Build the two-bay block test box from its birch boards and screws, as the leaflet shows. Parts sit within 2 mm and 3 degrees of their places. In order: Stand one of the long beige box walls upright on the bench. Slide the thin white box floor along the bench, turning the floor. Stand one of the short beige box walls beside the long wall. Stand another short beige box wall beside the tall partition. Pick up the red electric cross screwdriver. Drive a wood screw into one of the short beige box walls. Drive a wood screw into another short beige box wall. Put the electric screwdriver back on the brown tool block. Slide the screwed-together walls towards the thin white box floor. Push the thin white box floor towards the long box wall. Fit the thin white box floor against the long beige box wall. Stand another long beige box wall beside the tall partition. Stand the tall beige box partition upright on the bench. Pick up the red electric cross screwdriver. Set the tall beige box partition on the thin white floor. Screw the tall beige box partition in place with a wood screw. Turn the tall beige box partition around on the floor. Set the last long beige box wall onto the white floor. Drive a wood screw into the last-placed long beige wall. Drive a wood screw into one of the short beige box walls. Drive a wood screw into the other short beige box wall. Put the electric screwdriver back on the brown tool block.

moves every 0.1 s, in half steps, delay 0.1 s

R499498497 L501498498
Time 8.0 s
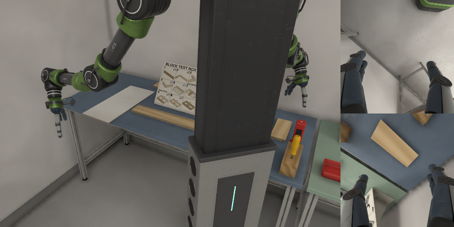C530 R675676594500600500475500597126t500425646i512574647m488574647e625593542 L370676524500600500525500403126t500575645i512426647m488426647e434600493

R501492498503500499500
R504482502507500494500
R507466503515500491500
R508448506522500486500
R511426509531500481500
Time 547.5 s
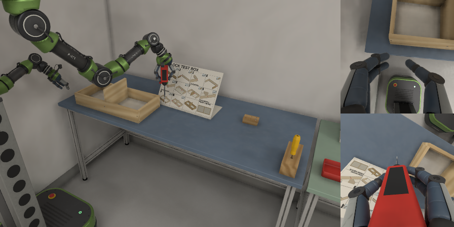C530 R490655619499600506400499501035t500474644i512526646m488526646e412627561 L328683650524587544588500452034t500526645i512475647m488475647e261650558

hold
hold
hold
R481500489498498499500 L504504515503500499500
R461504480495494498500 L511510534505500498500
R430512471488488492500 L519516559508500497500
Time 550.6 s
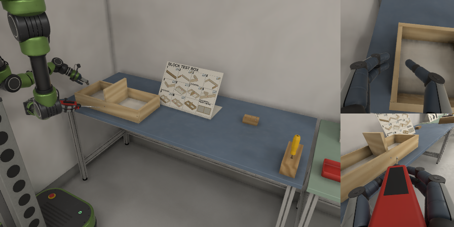C530 R343702620588526540540505409035t500474644i512526646m488526646e356651527 L346696696530575560588502453034t500526645i512475647m488475647e278649592

R369550527489430462500
R376550532490430463500
R392548539491434465500
R410542545492440470500
R436532546493454477500
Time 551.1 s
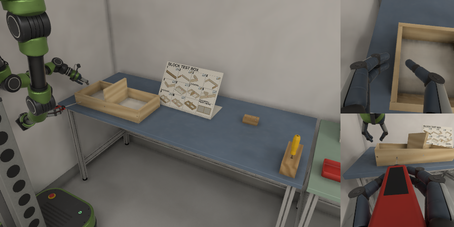C530 R317712628563508578577482439035t500474644i512526646m488526646e347649533 L345696696530575560588502453034t500526645i512475647m488475647e278649592

R460522541495466482500
R482512529
R493504515497492497500
hold
hold
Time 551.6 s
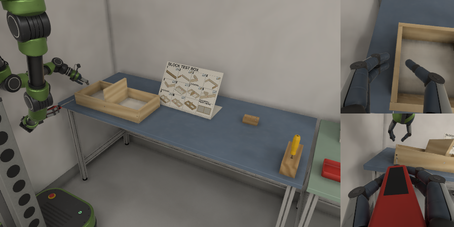C530 R311715634551505586584474452035t500474644i512526646m488526646e344647537 L346696696530575560588502453034t500526645i512475647m488475647e278649592

hold
hold
hold
R503500499 L502498496
L503498497
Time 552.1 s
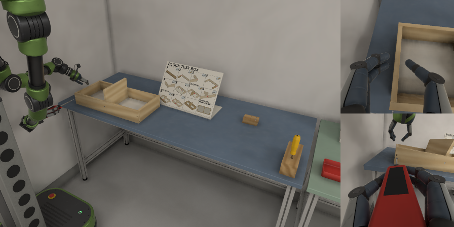C530 R311715634551506586584474452035t500474644i512526646m488526646e344647537 L346696696530575560588502453034t500526645i512475647m488475647e278649592

hold
hold
hold
L508506510
R500496500 L515518524
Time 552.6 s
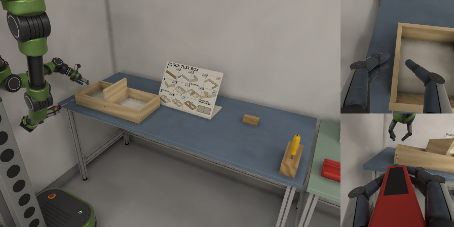C530 R311715634551506586584474452035t500474644i512526646m488526646e344647537 L346696696530575560588502453034t500526645i512475647m488475647e278649593

R501496503500498500500 L522534538
R503496503 L525550542502500501500
R505496504 L522562538
R503496503 L518570528
R502494505 L510568516
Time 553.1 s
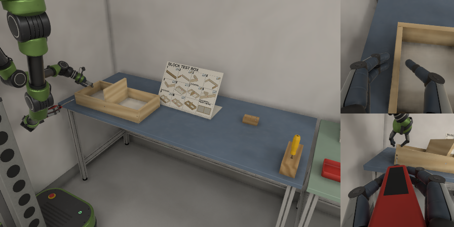C530 R312715635550506586584474453035t500474644i512526646m488526646e345647537 L351707705530574560588503453034t500526645i512475647m488475647e283646603

R502494505 L505564504
R502494505 L501554498
R503496503 L499542497
R503496503 L499532497
R504496502 L501522498
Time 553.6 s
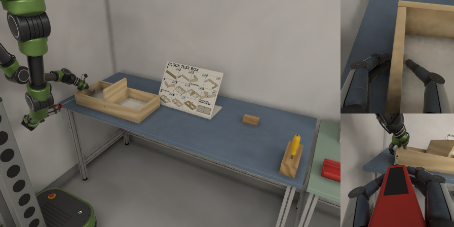C530 R312714637550505586584474453035t500474644i512526646m488526646e345647537 L351719706530574560588503453034t500526645i512475647m488475647e285644608

L501514498
L500512496
hold
Lt500496500i500505500m500505500
hold
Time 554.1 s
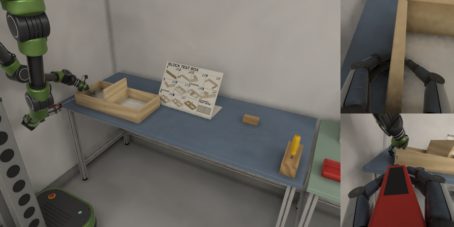C530 R312714637550505586584474453035t500474644i512526646m488526646e345647537 L351720706529575559588503453033t500526645i512476647m488476647e286643610

L499510497503498499500t500496500i500505500m500505500
Lt500495500i500505500m500505500
Li500505500m500505500
Lt500495500i500505500m500505500
Lt500495500i500505500m500505500
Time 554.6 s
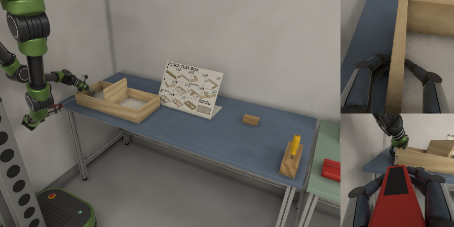C530 R312714637550505586584474453035t500474644i512526646m488526646e345647537 L351720706529575559588502453020t500521645i512484647m488484647e286643610

Lt500495500i500505500m500505500
Lt500495500i500501500m500501500
Rt500539480i500465484m500467487 Lt500495500i500500499m500500499
Lt500495500
Lt500495500
Lt500494500
